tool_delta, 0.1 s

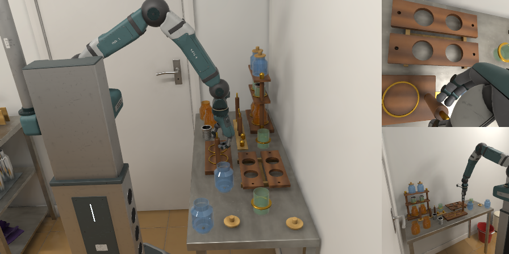R 52 690 1292, -44 80 41, 58 60 -55, 30, tips 14 24 123, 24 66 125, 6 71 125. Base. Camera 847, -4 43 90, 100 9 0

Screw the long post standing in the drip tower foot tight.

R501500500500466455499t500501500m500500500 B500500500
